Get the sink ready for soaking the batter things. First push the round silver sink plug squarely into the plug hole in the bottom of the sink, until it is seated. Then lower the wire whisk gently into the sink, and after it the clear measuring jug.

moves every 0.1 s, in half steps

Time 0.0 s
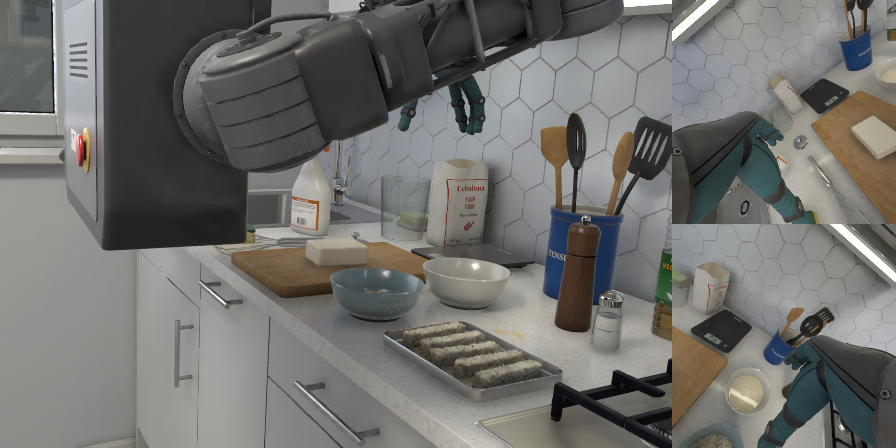C511 R539516527500600500590500544096t515488623i521606624m504606625r487607622e554475432 L468526616500600500410500455096t515512623i521394624m504394625r487393622e390542580

Lt500499500i500501500m500501500r500501500
R504502491 L507512504t500489501i500512501m500512500r500512500
R511506476 L519528508t500488501i500514501r500512500
R519512455 L532550515500498500500t500486501i500513500m500512500r500512500
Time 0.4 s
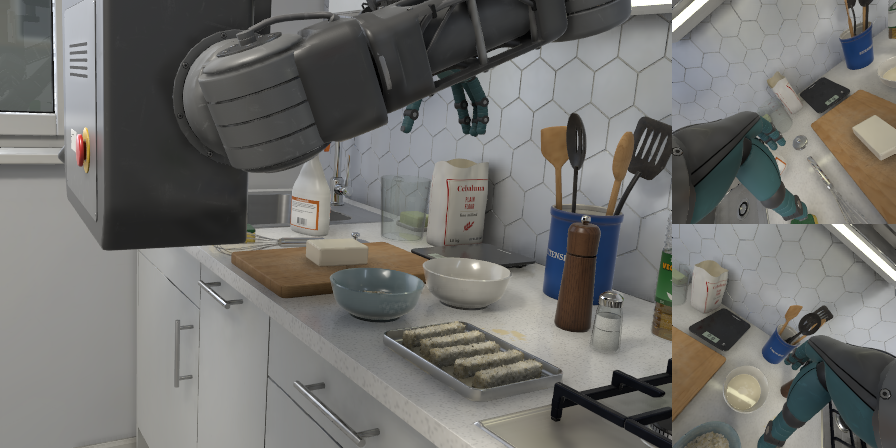C511 R541517524500600500590500544096t515488623i521606624m504606625r487607622e555475430 L470530618500600500411499455080t515501624i521407625m504405625r487404622e389543580

R527514436 L545568521t500487500i500512500m500512500r500512500
R535518419 L556578525500498498500t500488500i500512500m500512500r500512500
R541520408 L563582531500496498500t500488500i500512500m500512500r500512500
R542522404 L567580534500494500500t500489500i500512500m500512500r500512500
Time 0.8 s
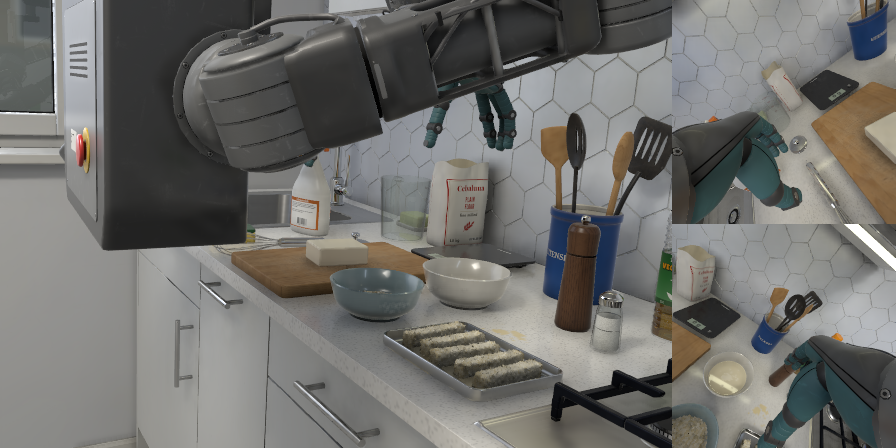C511 R548520506500600501590500544096t515488623i521606624m504606625r487607622e560479413 L482547624500600499412499453051t515486624i521422625m504419625r488419622e390544579

R542522404 L568578536500494500500t500490500i500510500m500512500r500512500
R542522404 L574572539500492498500t500492500i500505500m500505500r500505500e518462530
R542522402 L579566542500486498500t500498500i500503500m500505500r500505500
R535518417 L570548538500484498500t500497500
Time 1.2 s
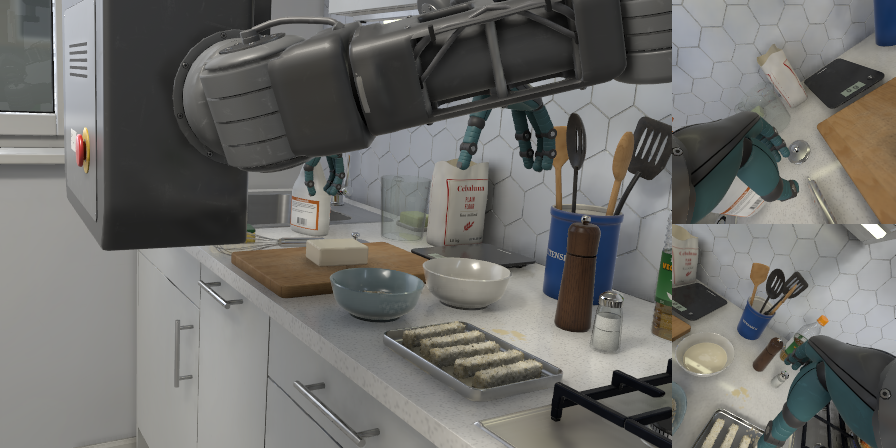C511 R557525485500600501590500544096t515488623i521606624m504606625r487607622e561485389 L498562632499600499416499446034t515478625i521430625m504428625r488428622e394535586

R526512440 L555526529500486498500t500496499i500504499m500503499
R519510455 L544512523500486498500t501484496i500509498m500505498
R518508459 L538508524500486498500t500499500i500499500m499500500e532464523
R519510455 L538508526500486498500m500499501e542514513
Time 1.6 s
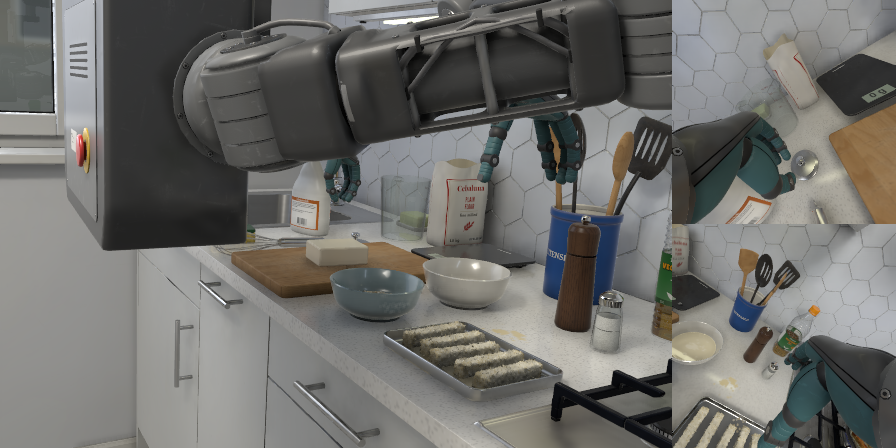C511 R561527475500600501590500544096t515488623i521606624m504606625r487607622e558490376 L507565638500600500422500438023t515471623i521433625m504432625r488430622e401524592

R527514434 L546510525500484500500i500495501
R537518416 L552512525502482500500
R538520414 L537520518502488500500
R531518425 L515530507t500501500
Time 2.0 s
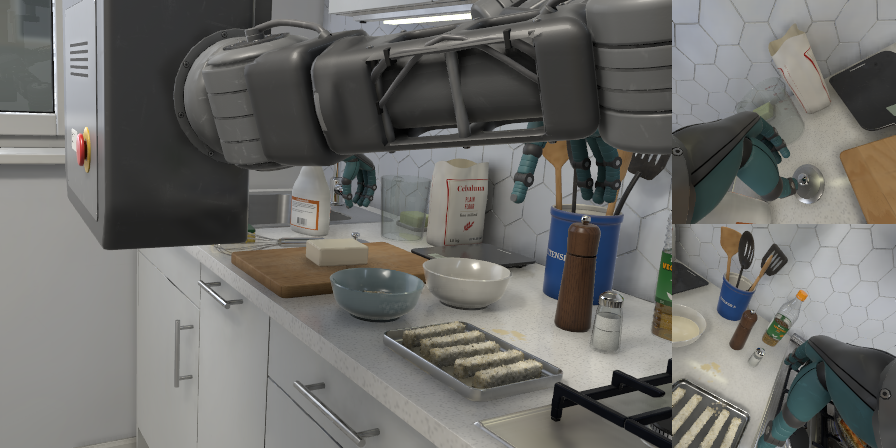C511 R568531458500600501590500544096t515488623i521606624m504606625r487607622e549496358 L515569642500600500428499431030t515476624i521430625m504430625r488430622e413534593

R524512444 L501522504
R516508462 L500510500
R510504482
R503502495
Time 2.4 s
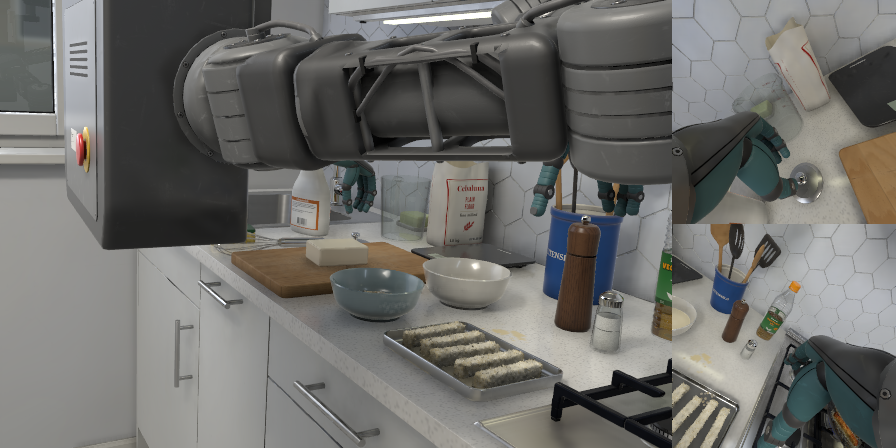C511 R571533451500600500590500544096t515488623i521606624m504606625r487607622e543500350 L515571642500600500428500431031t515476624i521430625m504430625r488430622e413535593

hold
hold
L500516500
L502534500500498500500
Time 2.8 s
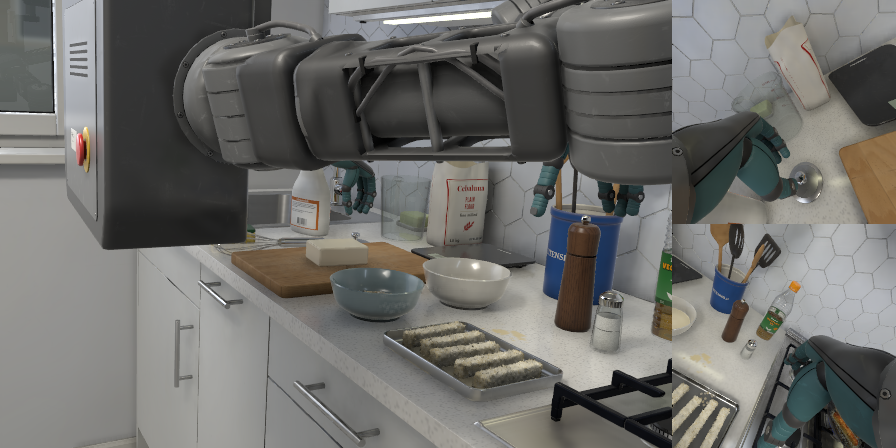C511 R571533452500600500590500544096t515488623i521606624m504606625r487607622e543500350 L515573642500600500428500430031t515476624i521430625m504430625r488430622e413535593

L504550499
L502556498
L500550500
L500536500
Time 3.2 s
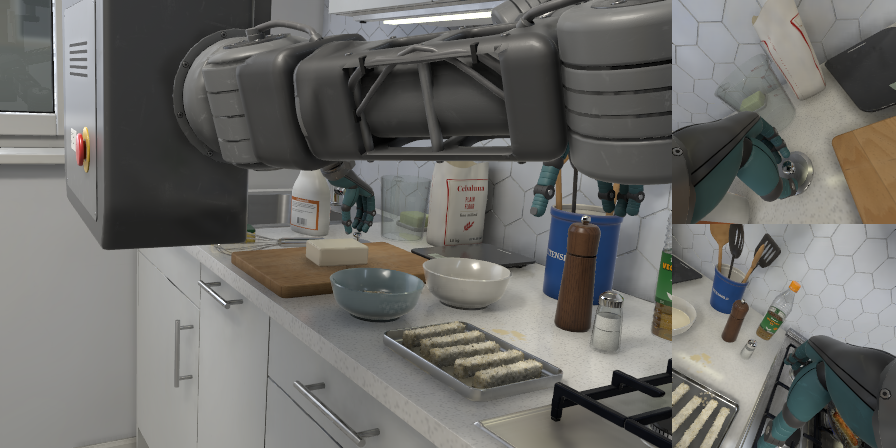C511 R571533451500600500590500544096t515488623i521606624m504606625r487607622e543500350 L515584642500600500429500430031t515476624i521430625m504430625r488430622e414539591

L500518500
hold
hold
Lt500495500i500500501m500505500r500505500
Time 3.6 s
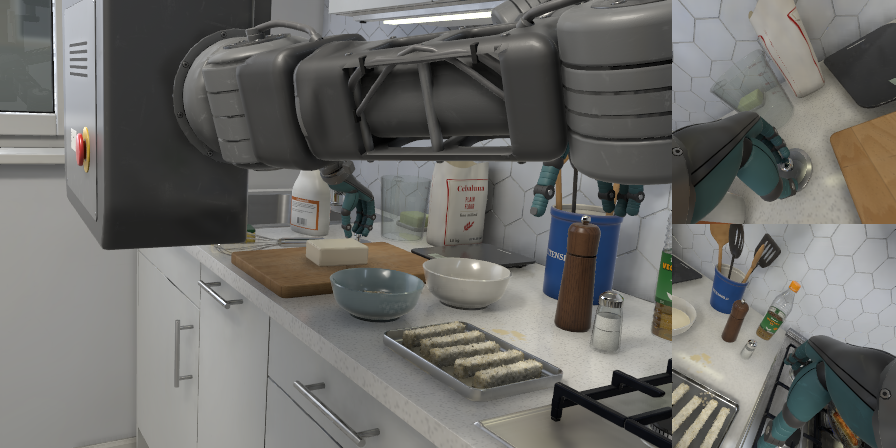C511 R571533451500600500590500544096t515488623i521606624m504606625r487607622e543500350 L515585642500600500429500430031t515476624i521429625m504430625r488430622e414540591

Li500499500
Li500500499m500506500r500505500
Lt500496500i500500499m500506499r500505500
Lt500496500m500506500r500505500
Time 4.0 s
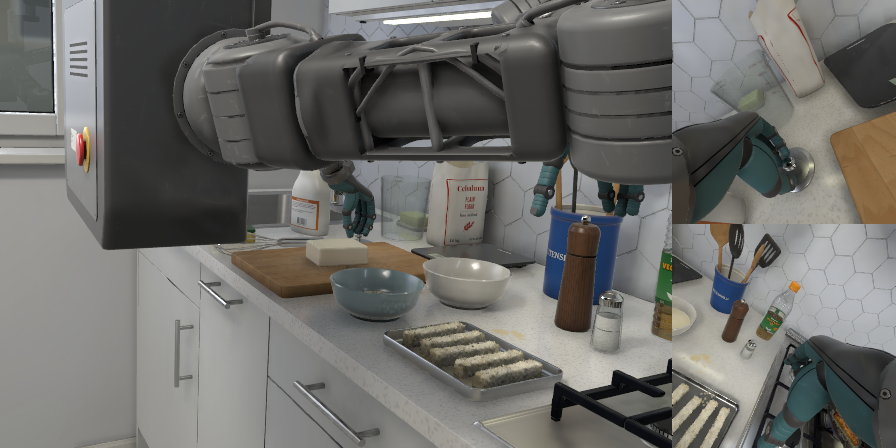C511 R571533452500600500590500544096t515488623i521606624m504606625r487607622e543500350 L515585642499600500429500430022t515470624i521428625m504437625r488437622e414540591

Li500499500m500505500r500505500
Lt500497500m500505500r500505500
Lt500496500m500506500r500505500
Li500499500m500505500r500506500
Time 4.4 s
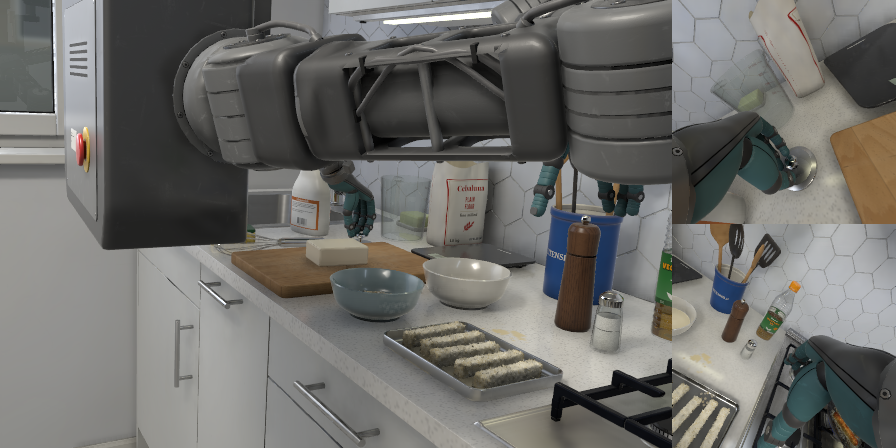C511 R571533452500600500590500544096t515488623i521606624m504606625r487607622e543500350 L515585642499600500429500430015t515466624i521428625m504444626r487443622e414540591

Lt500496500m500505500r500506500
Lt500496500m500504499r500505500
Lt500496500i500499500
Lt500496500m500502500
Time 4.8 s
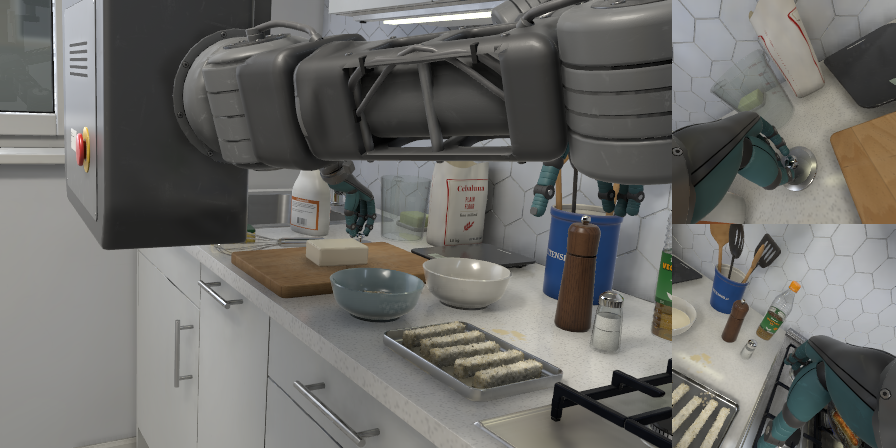C511 R571533451500600500590500544096t515488623i521606624m504606625r487607622e543500350 L515585642499600500429500430009t515461624i521426625m504449625r487449622e414540591

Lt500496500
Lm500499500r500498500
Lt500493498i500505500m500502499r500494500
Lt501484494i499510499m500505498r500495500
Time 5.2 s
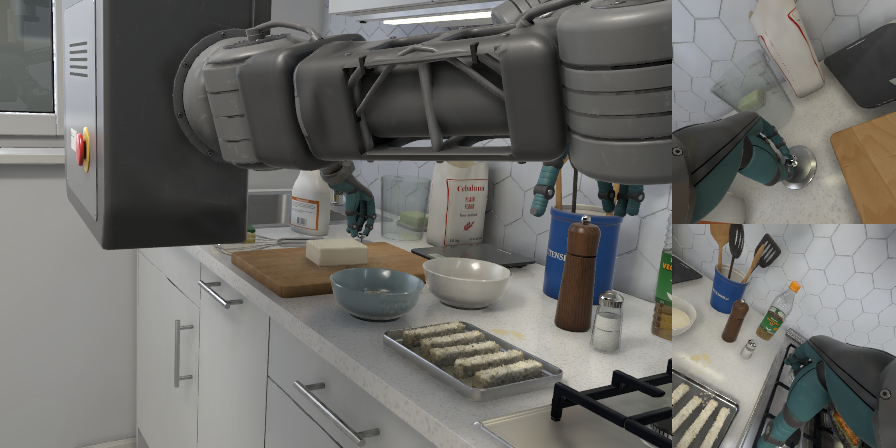C511 R571533451500600500590500544096t515488623i521606624m504606625r487607622e543500350 L515585642499600500429500430004t515457624i521427625m504450625r487446622e414540591

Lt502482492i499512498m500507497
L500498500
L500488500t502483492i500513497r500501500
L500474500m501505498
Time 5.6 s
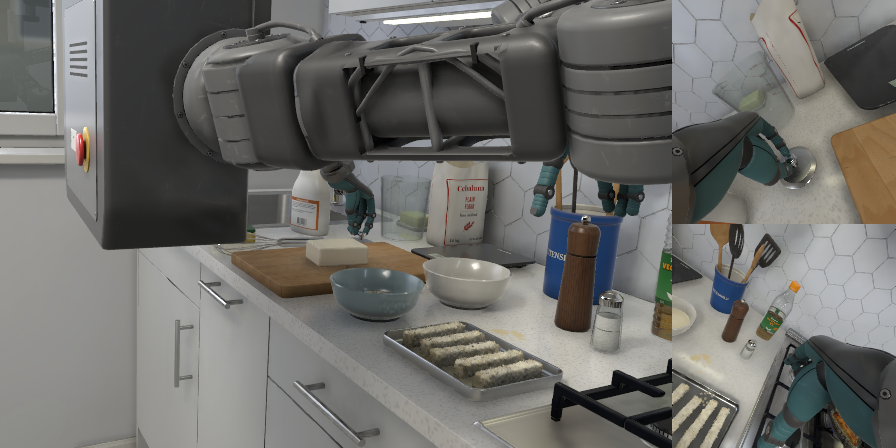C511 R571533451500600500590500544096t515488623i521606624m504606625r487607622e543500350 L515583642500600500429500430000t515454623i521427625m503452624r487444622e414540591

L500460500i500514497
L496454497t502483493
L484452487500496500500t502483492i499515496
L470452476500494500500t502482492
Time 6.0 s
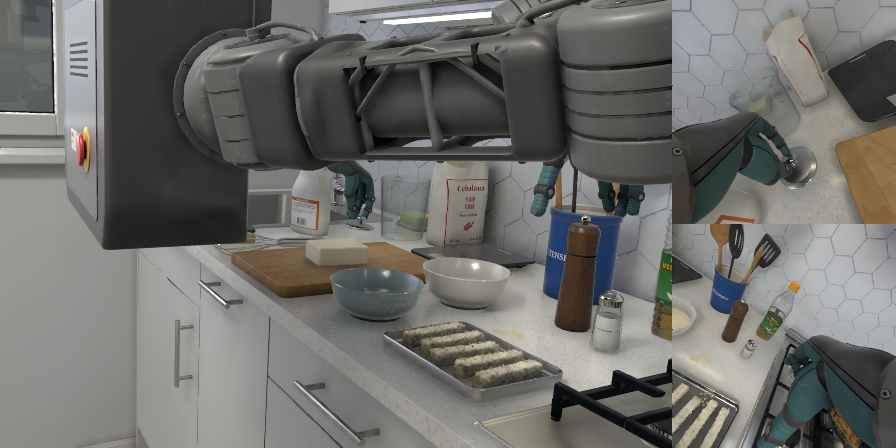C511 R571533451500600500590500544096t515488623i521606624m504606625r487607622e543500350 L513574640500600500430500429000t515454623i522428625m504453624r487445622e412536592

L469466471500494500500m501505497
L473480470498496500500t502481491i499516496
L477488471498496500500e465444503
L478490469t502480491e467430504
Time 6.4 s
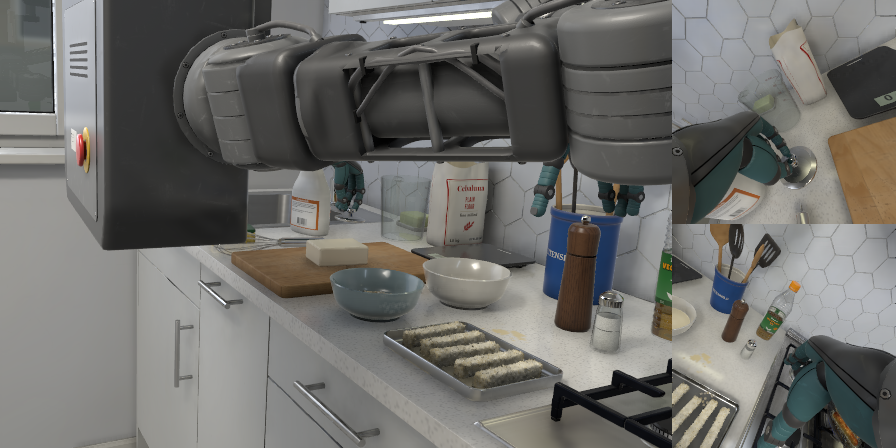C511 R571533451500600500590500544096t515488623i521606624m504606625r487607622e543500350 L508569634500600500432500426000t516454623i522428625m505453624r487445622e403525593

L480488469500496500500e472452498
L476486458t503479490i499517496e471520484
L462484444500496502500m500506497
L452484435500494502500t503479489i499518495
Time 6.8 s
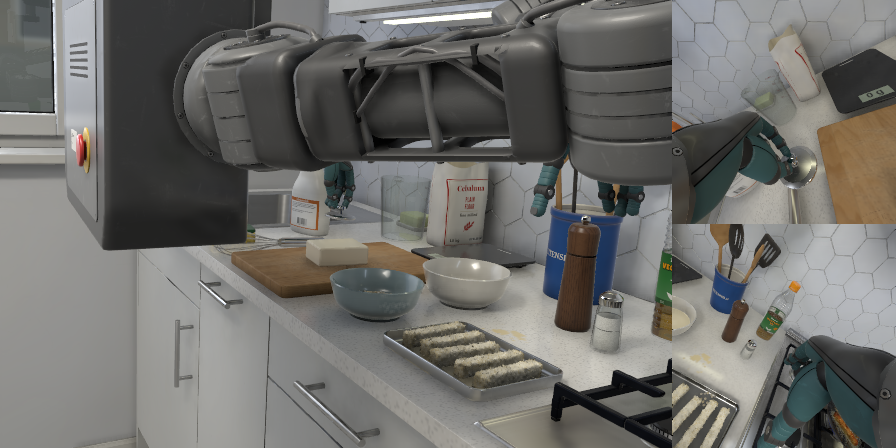C511 R571533451500600500590500544096t515488623i521606624m504606625r487607622e543500350 L501566623500600500434500425000t516454623i522427626m504454624r487445622e397527590

L450478433500494500500
L453476431500496500500
L461480441
L474486458
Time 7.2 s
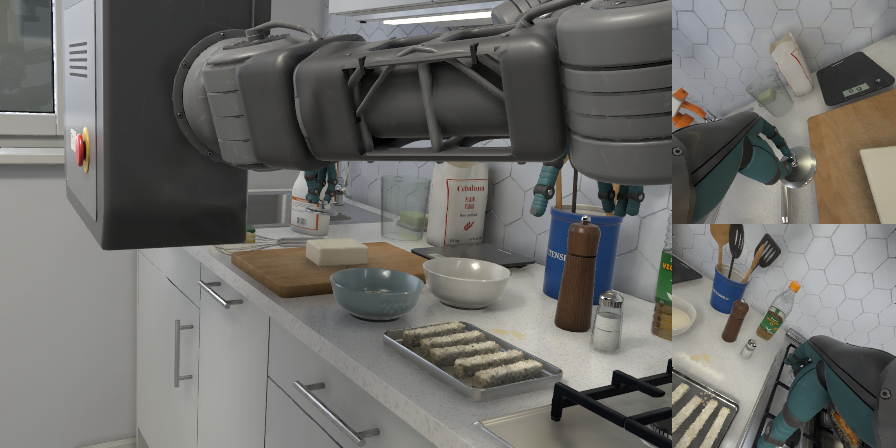C511 R571533451500600500590500544096t515488623i521606624m504606625r487607622e543500350 L492562610500600500436500423000t516453622i522427626m504456623r487445622e390540581

L487492481
L497496495t502481491i498520495
L500498500
hold
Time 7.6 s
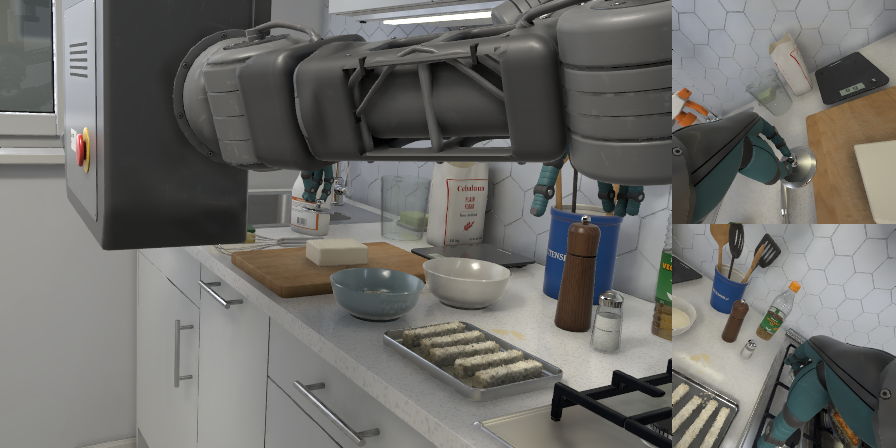C511 R571533452500600500590500544096t515488623i521606624m504606625r487607622e543500350 L491561609500600500436500423000t516453623i521427626m504456623r487445622e389542580

hold
B500504501
B500512503
B499522505
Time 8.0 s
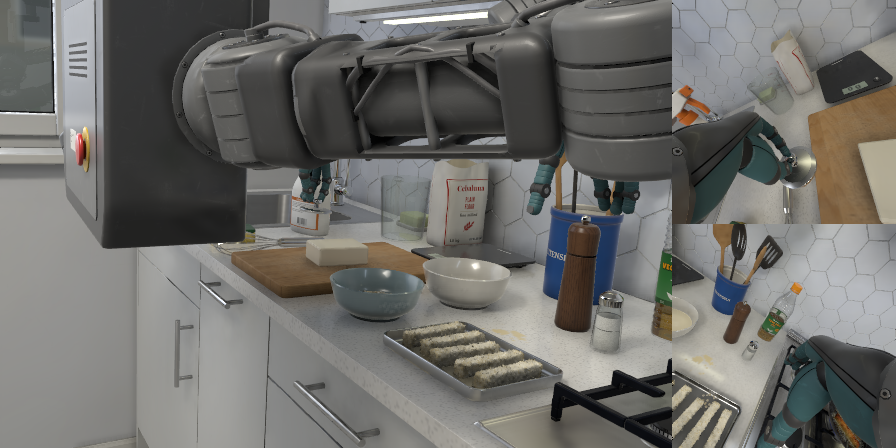C511 R570533455500600500590500544096t515488623i521606624m504606625r487607622e542500352 L489561611500600500436500423000t516453623i521427626m504456623r487445622e388542581

B499531508
B499539510
B499546511
B499553513
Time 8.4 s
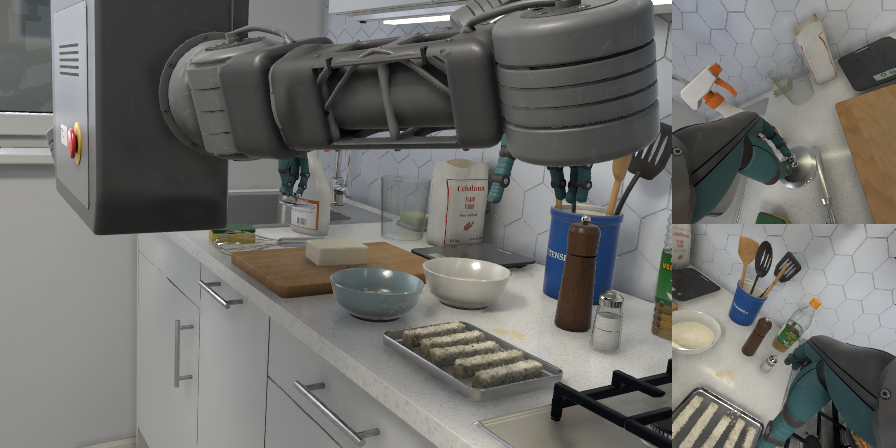C511 R562533474500600500588500547096t515488623i521606624m504606625r487607622e538500369 L476561628500600500439500421000t516453623i521427626m504456623r487445622e377542594

B500559514
B501564516
B501567516
B501569517
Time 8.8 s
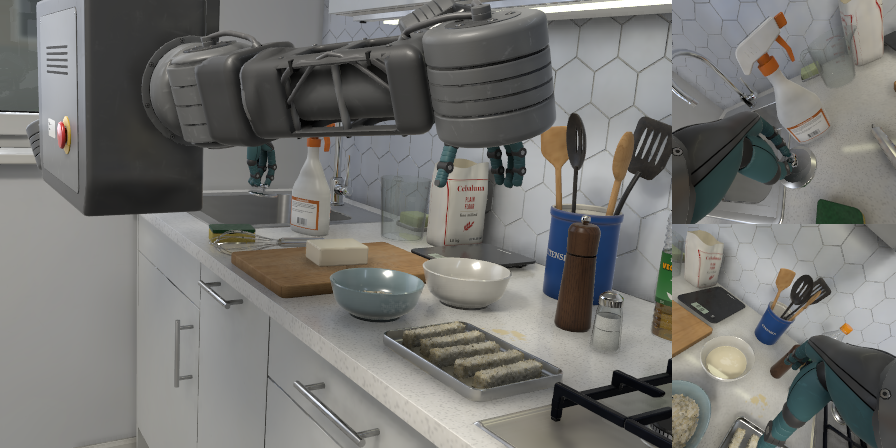C511 R548533504500600500586500551096t515488623i521606624m504606625r487607622e530500397 L456561654500600500442500418000t516453623i521427626m504456623r487445622e359542614

B503570517
B504571518
B505570517
B505567517
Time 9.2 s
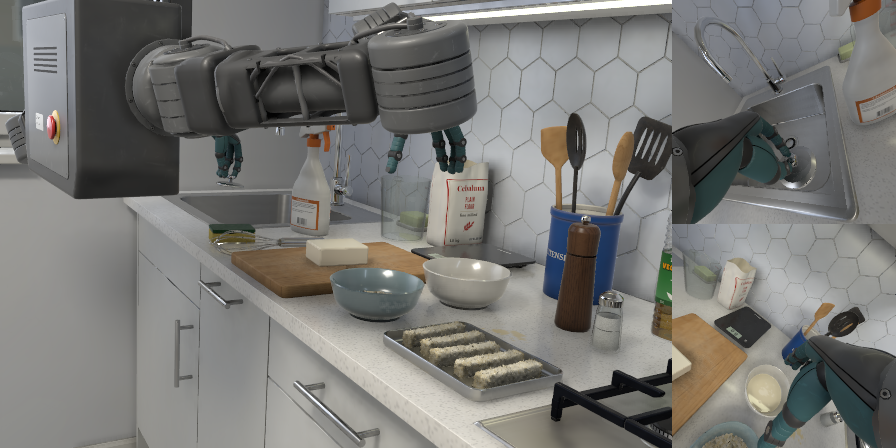C511 R534533537500600500583500555096t515488623i521606624m504606625r487607622e521500429 L433561682500600500447500415000t516453623i521427626m504456623r487445622e338542637

B506564516
B507559515
Lt502482491i499520494 B506554513
B505547511
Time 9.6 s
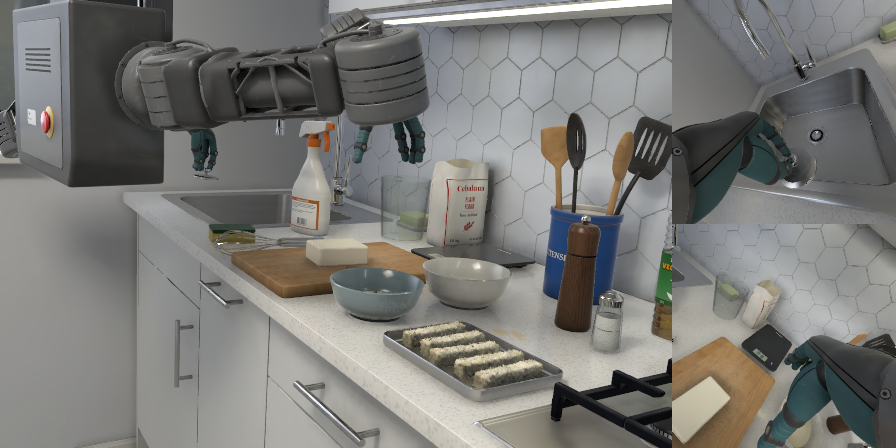C511 R521533564500600500581500559096t515488623i521606624m504606625r487607622e512500457 L415561705500600500450500413000t516454623i521427625m504456623r487445622e321542656

B506540510
B505532508
B503523506
B502514504
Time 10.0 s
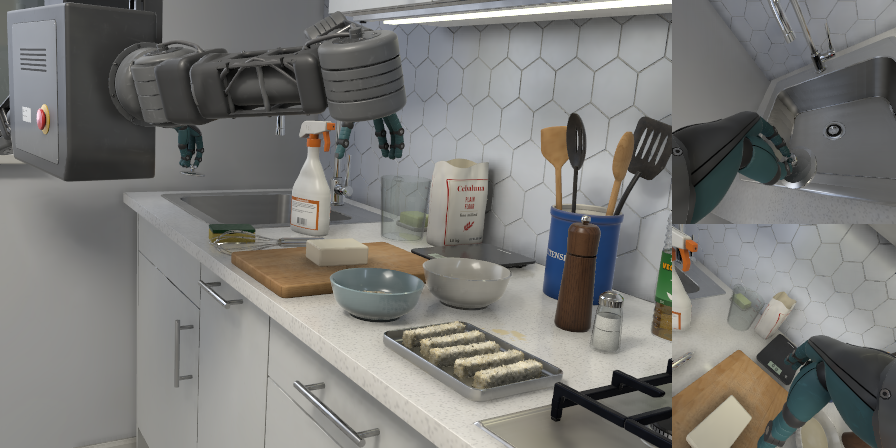C511 R514533578500600500580500561096t515488623i521606624m504606625r487607622e508500472 L405561716500600500452500412000t516454623i521428625m504456623r487445622e311542667

B501506502
hold
hold
hold
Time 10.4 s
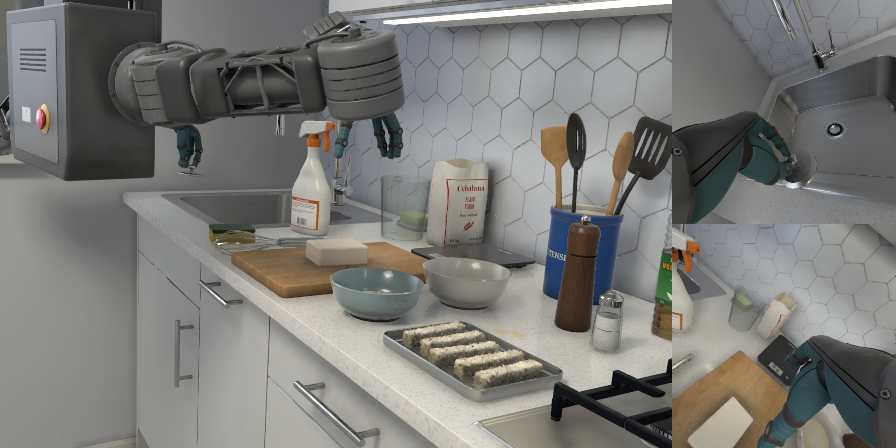C511 R514533579500600500579500561096t515488623i521606624m504606625r487607622e507500474 L405561717500600500453500412000t516454623i521428625m504456623r487445622e310542668

hold
L517506505500492500500
L535512509498486500500
L540514512498484500500
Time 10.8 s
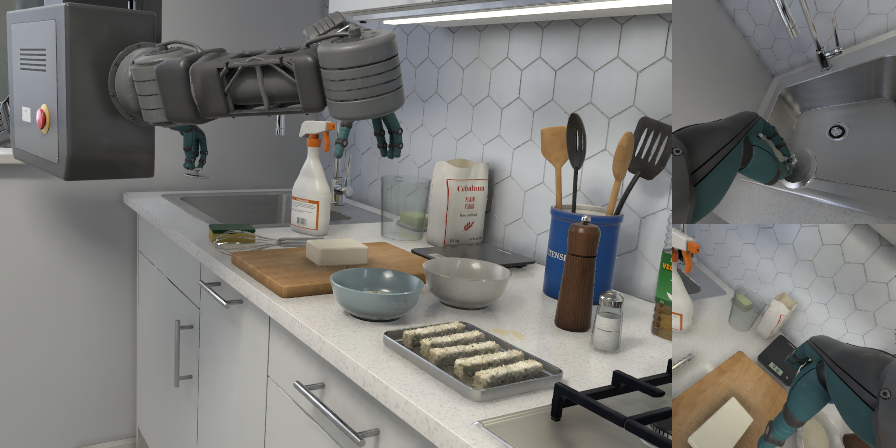C511 R515533579500600500579500561096t515488623i521606624m504606625r487607622e507500474 L410563718500600499458499409000t516454623i521428625m504456623r487445622e312538672

L537514509498484500500
L535514509498484502500
L537514509500486500500e530430543
L530514514500484500500t502482492e533466531
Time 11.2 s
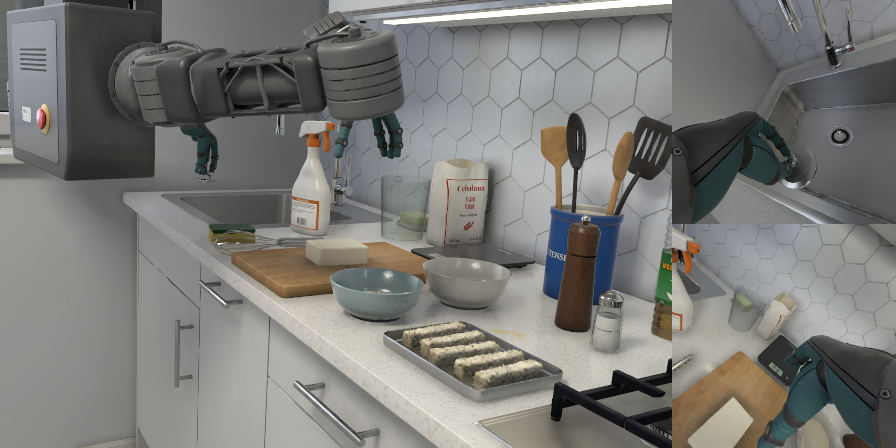C511 R514533579500600500579500561096t515488623i521606624m504606625r487607622e507500474 L417566721499600499469499405000t516454623i521428625m504456623r487445622e318524682

L528518512498486500500e537518520
L531518508498488500500e543556511
L533518511500488500500e546564507
L533518511500488500500
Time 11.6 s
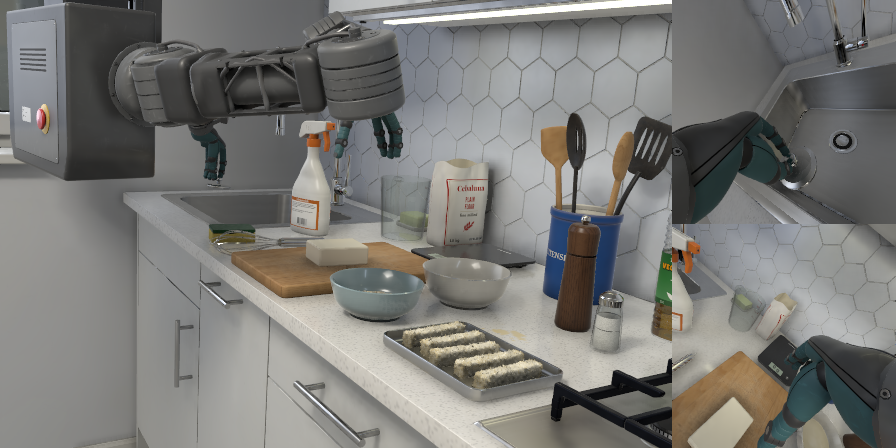C511 R514533579500600500579500561096t515488623i521606624m504606625r487607622e507500474 L423570723500600498479498402000t516454623i521428625m504457623r487445622e327532685

L532520513500488500500
L545536519500484500500
L564558527500478500500
L574572529502476498500
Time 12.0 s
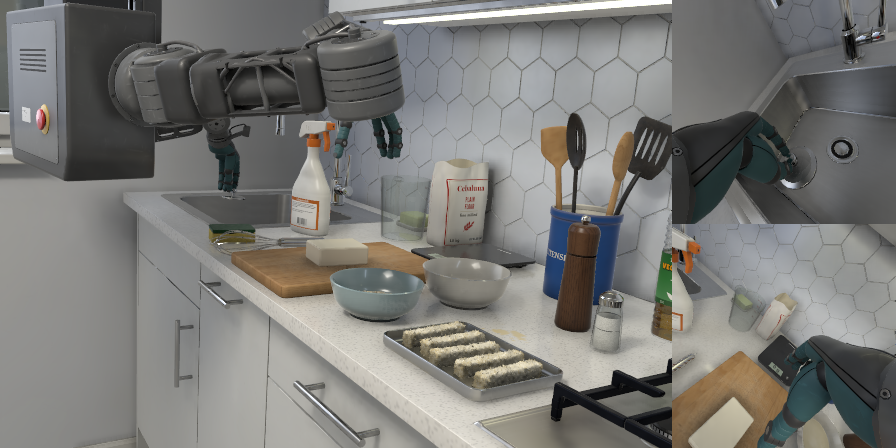C511 R514533579500600500579500561096t515488623i521606624m504606625r487607622e507500474 L432577727500600497490497401000t516454623i521428625m504457623r487445622e341545685

L573576531502478498500
L567580534502480500500
L566582536502480500500
L564582537502484498500
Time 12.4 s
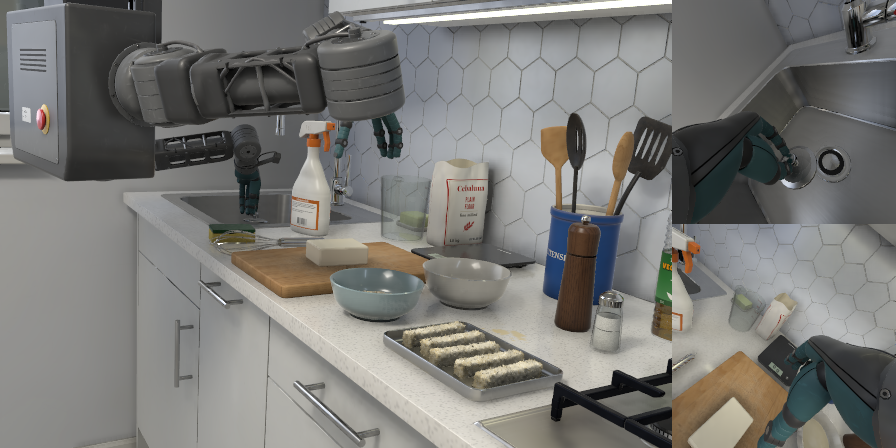C511 R514533579500600500579500561096t515488623i521606624m504606625r487607622e507500474 L449596734500600498507498400000t516454623i521428625m504457623r487445622e361555682

L557582540502488498500
L543574539
L530562535
L514552521
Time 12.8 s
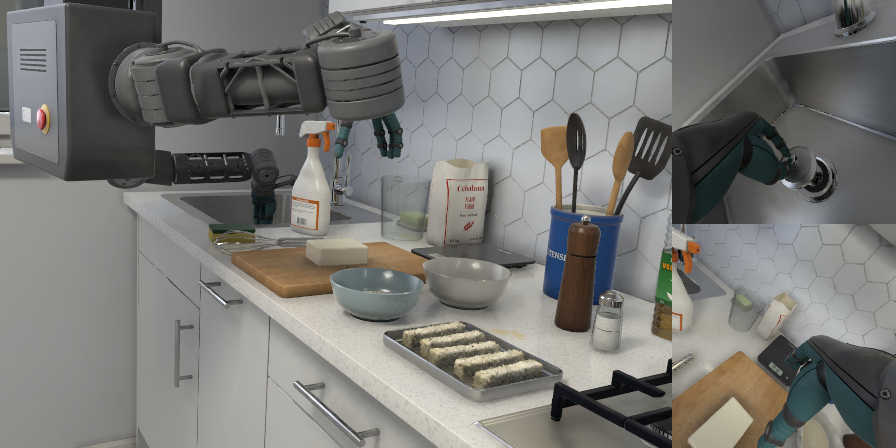C511 R514533579500600500579500561096t515488623i521606624m504606625r487607622e507500474 L457611741500600499511499401000t516454623i521428625m504457623r487445622e376558679

L504544511
L499528504
L498510500t501483492i499520494
L498500500502500500500
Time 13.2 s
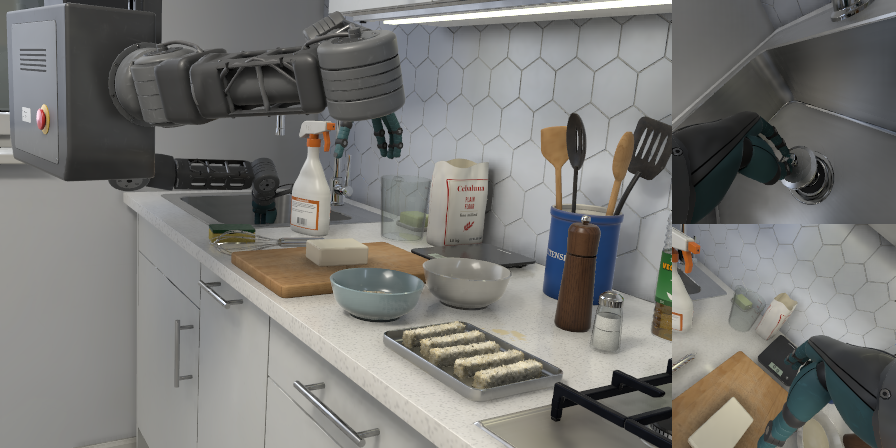C511 R514533579500600500579500561096t515488623i521606624m504606625r487607622e507500474 L457616742500600499511499401000t516454623i521428625m504457623r487445622e378559677

hold
L500500500
hold
L500510500
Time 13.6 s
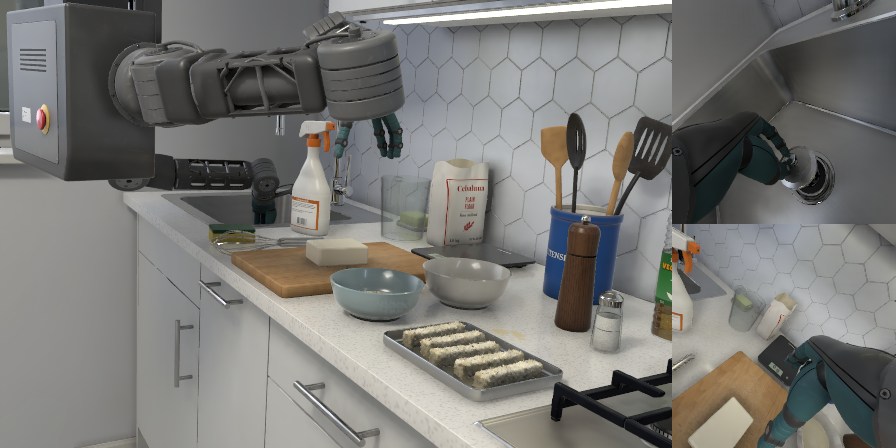C511 R514533579500600500579500561096t515488623i521606624m504606625r487607622e507500474 L457616742500600500511500401000t516454623i521428625m504457623r487445622e377559677

L498522500
L498536500e503502496
L498542500
L498540502
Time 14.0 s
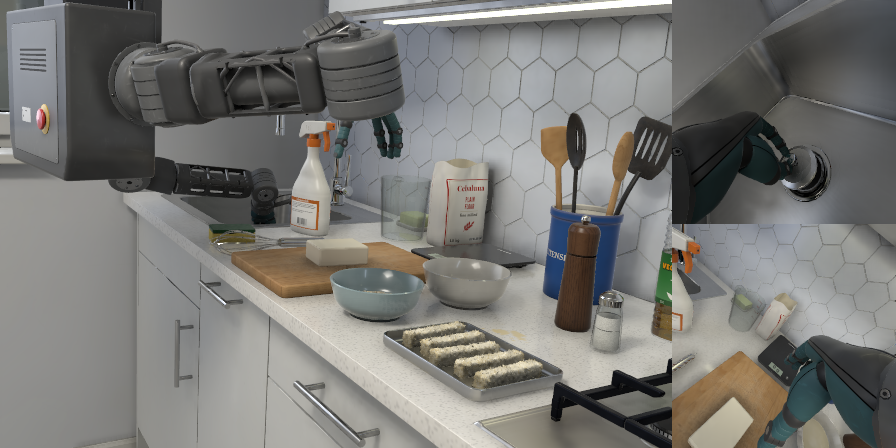C511 R514533579500600500579500561096t515488623i521606624m504606625r487607622e507500474 L457623742500600500511500401000t516454623i521428625m504457623r487445622e378560676

L500532500
L500518500
hold
hold
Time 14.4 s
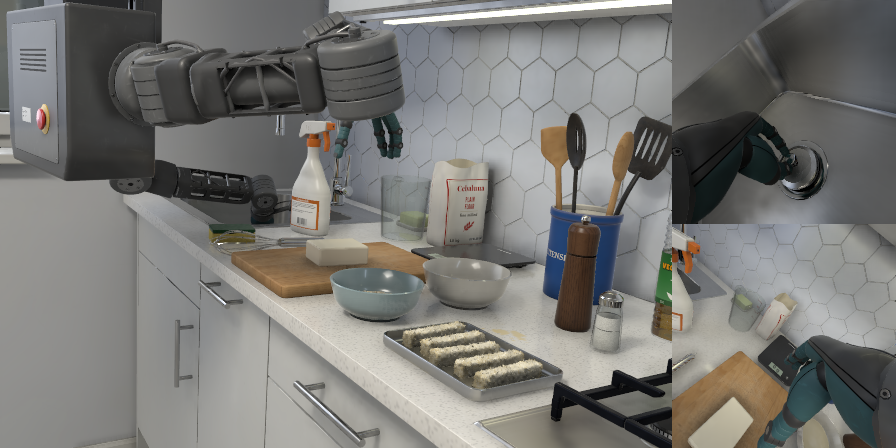C511 R514533579500600500579500561096t515488623i521606624m504606625r487607622e507500474 L457627742500600500510500401000t516454623i521428625m504457623r487445622e380561675

hold
L500504500
L500510500
L500514500
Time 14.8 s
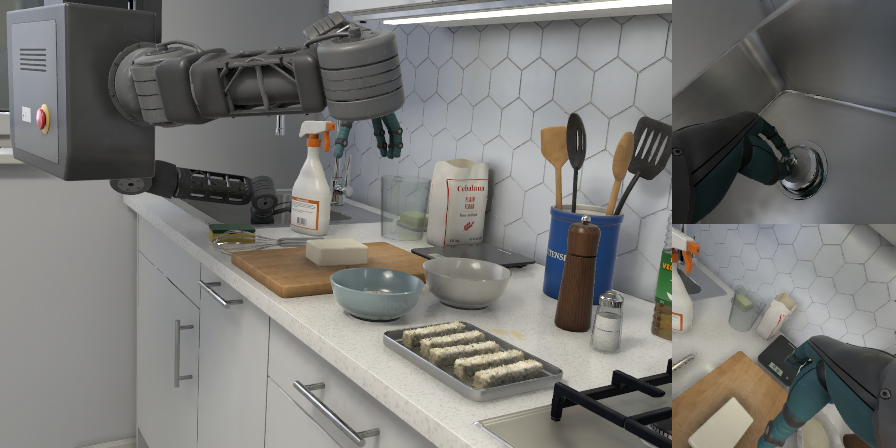C511 R514533579500600500579500561096t515488623i521606624m504606625r487607622e507500474 L457627742500600500511500401000t515455623i521428625m504457623r487445622e380561675

L500516498
L500520498
L498524498
L500524498498500500500
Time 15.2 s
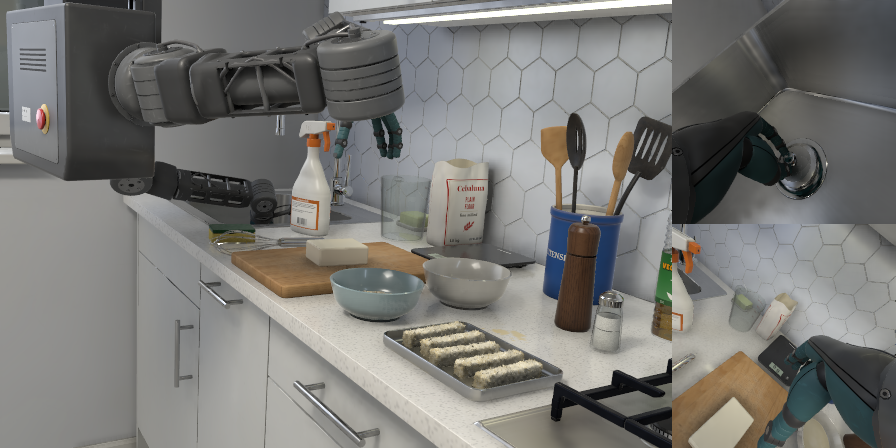C511 R514533579500600500579500561096t515488623i521606624m504606625r487607622e507500474 L456630742500600501511501401000t515455623i521430624m504457622r487445622e380561674

L501522496
L507518495t503478489i500510498
L505522495
L505526495r500501500
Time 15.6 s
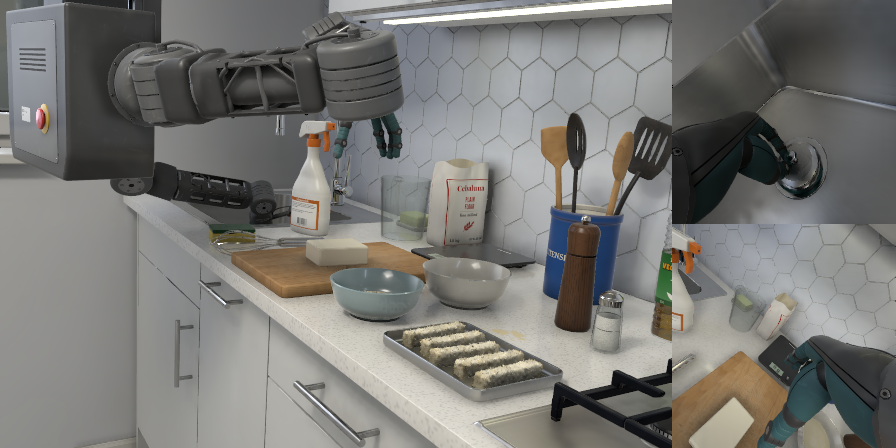C511 R514533579500600500579500561096t515488623i521606624m504606625r487607622e507500474 L456631743500600500511500401000t515453622i520435624m504456623r487445622e381562674

L505528495i500510498m501504498
hold
hold
L503514495t503479490i501509498m500503499r500499500
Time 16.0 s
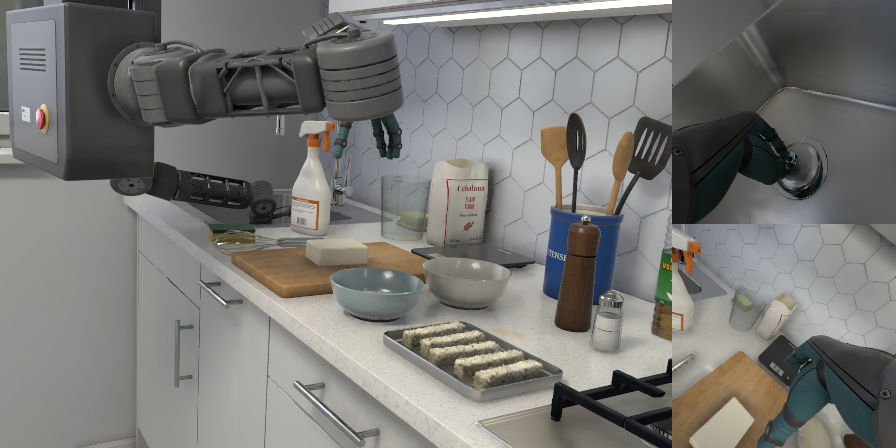C511 R514533579500600500579500561096t515488623i521606624m504606625r487607622e507500474 L456631743500600500511500401000t515453622i520436624m505456623r488446622e381562674

L501500496t502493496i501504499m499493501r500494500
L502498498t500514501i501497501m499480503r500488500
L504496499t499525502i500495501m499477503r500491499
Lt499528503i500494502m500484502r500490500
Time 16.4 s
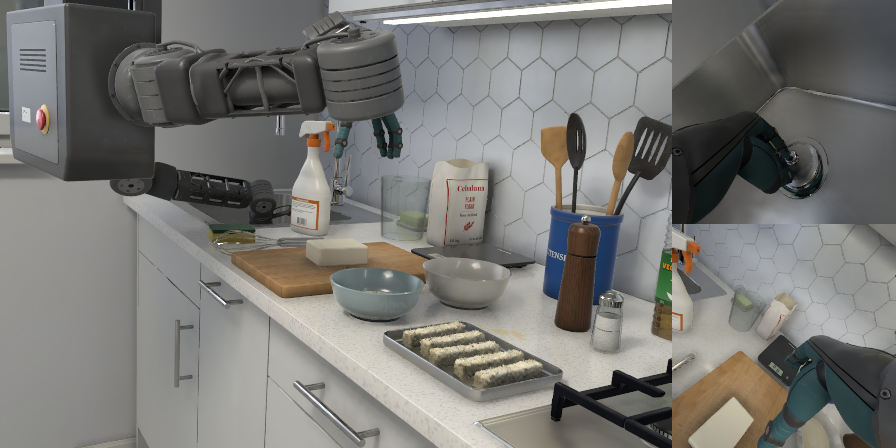C511 R514533579500600500579500561096t515488623i521606624m504606625r487607622e507500474 L456630743500600500511500401019t515468624i521431625m503437625r487435621e380562674

Lt500516501i500496501m501487500r500493500
Lt500505500
L498496500m500496500
L498486500t500499500i500501499
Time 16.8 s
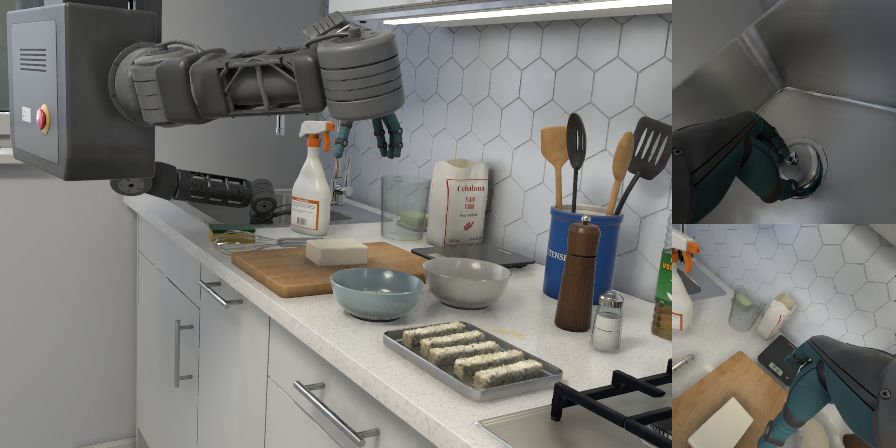C511 R514533579500600500579500561096t515488623i521606624m504606625r487607622e507500474 L456629742500600500511500401034t515477624i521428626m504429625r487429622e380562674

L498474502m500501500
L500464500i500501500m500501500
L501460496500502500500
L500456480500512500500
